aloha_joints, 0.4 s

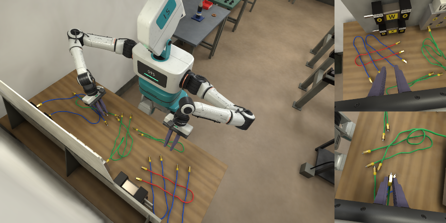R joints 109 57 -112 118 -74 66 -38, 397 -175 105, -1 29 -96, 100 5 1, 15. L joints 113 75 -86 130 -86 95 55, 400 302 241, 36 0 -93, 0 -100 0, 26. Torso joints 326. Base. Camera 767 444 1095, -51 -26 -82, -56 83 9
[1.975, 1.303, -1.498, 2.263, -1.495, 1.653, 0.965, 0.20, 1.901, 0.996, -1.960, 2.058, -1.289, 1.149, -0.662, 0.11, 0.326, 0.000, 0.000, 0.000]

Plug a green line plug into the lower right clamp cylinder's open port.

[1.975, 1.304, -1.499, 2.264, -1.495, 1.653, 0.965, 0.20, 2.054, 1.102, -1.905, 1.989, -1.273, 1.268, -0.241, 0.00, 0.326, 0.000, 0.000, 0.000]
